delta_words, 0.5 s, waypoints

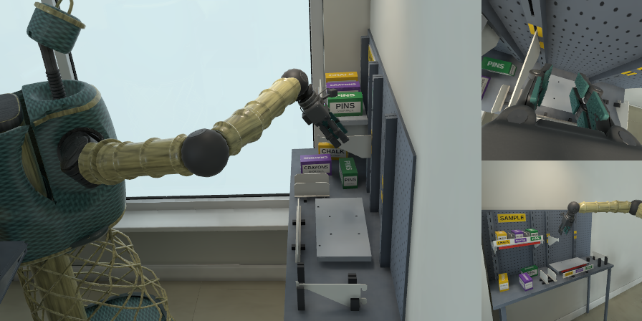R 240 795 1567, 58 82 -4, -9 1 -100, 44. Base. Camera 1898, -4 48 88, 100 9 0

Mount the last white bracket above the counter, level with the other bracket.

R left 57 down 5 near 184 tipaway 0 B500500500
